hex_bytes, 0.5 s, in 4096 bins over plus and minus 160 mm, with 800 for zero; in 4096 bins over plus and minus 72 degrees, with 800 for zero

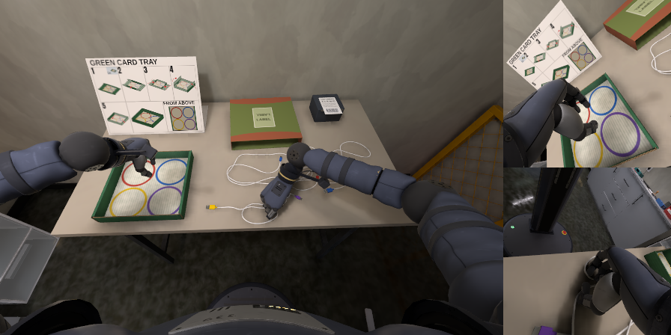R 84 668 296, 0 100 1, -65 1 -76, 5, tips 18 31 105, 19 60 106, 7 43 71, -10 41 63, -21 40 57. L -293 488 351, 0 100 0, 3 0 -100, 16, tips 15 -25 124, 15 -68 125, 6 -44 75, -10 -40 66, -22 -39 60. Base. Head 0 54. Camera 1464, 0 81 58, 100 0 0

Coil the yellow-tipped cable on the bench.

85D7AA69B7ED8028A5EF48007EF80F7F282D8138018048328027ED83B7F87F4832800800800800800800D58800800800800800800800800800800800800800800800800800800800800
